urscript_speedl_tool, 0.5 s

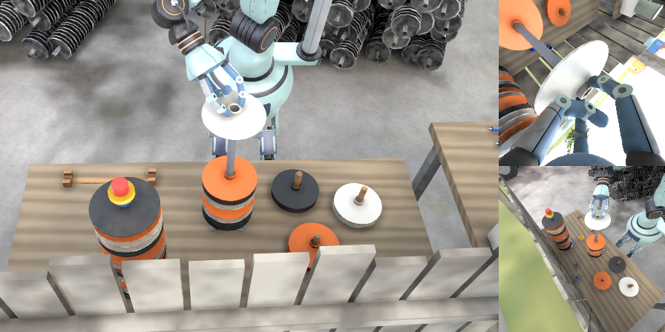R 15 846 795, 57 62 -55, 44 -79 -43, 34, tips 0 28 102, 21 8 149, -22 10 149. Base. Camera 1335, 6 80 59, 100 -7 0

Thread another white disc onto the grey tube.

speedl(in_tool([-0.002, -0.162, 0.127, 0.00, 0.00, 0.00]), a=5)
rq_move(221)
set_thumb([0.000, 0.000, 0.000])
set_index([0.000, 0.000, 0.000])
set_middle([0.000, 0.000, 0.000])
set_base([0.000, 0.000, 0.000])
